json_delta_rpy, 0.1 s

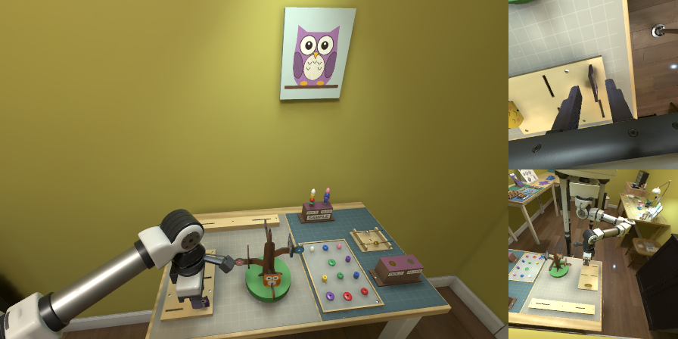R 588 3 67, 0 -1 -100, -98 22 0, 33. Base. Camera 255 -29 605, 82 -28 -50, -32 -95 0

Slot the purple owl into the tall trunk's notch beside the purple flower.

{"arm": {"position": {"x": -0.1, "y": 0.4, "z": -4.6}, "grip": 0.00}}
